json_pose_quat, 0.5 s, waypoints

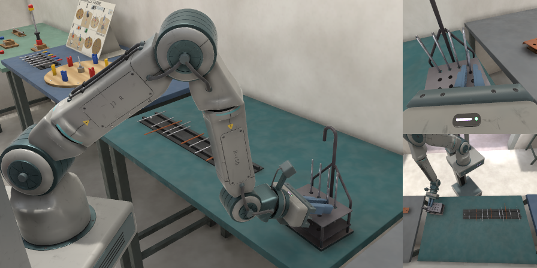R 292 -540 891, 57 -73 -38, -79 -61 0, 13. Base. Camera -561 -548 1522, 84 28 -46, 28 -96 -7
{"arm": {"position": [0.292, -0.540, 0.891], "rotation": [0.248, 0.745, -0.364, 0.501], "gripper": 0.013}, "base": [0.000, 0.000, 0.000]}

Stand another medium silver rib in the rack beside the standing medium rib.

{"arm": {"position": [0.296, -0.472, 0.910], "rotation": [0.255, 0.832, -0.191, 0.454]}}
